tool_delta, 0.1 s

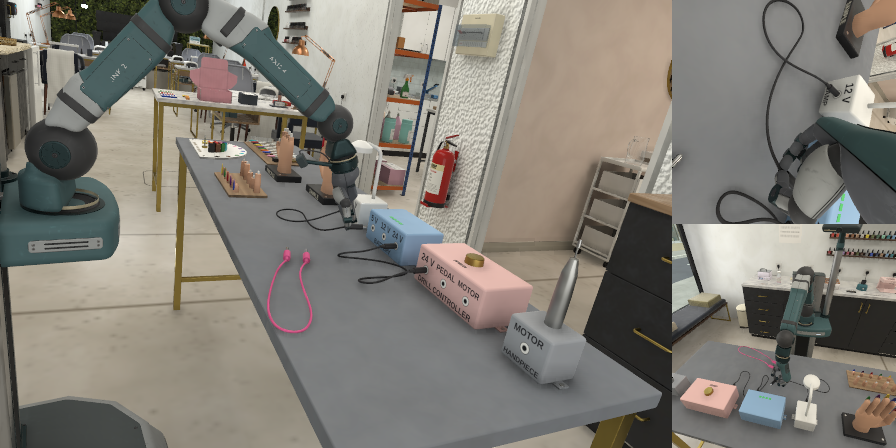R 83 350 1006, 30 80 -52, 17 49 86, 0, tips 17 37 106, 20 53 108, 7 45 62. Base. Camera 396, 5 32 95, 99 -14 0

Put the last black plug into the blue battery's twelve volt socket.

R496495506501491474501t500504498i501496497m500500500 B500500500
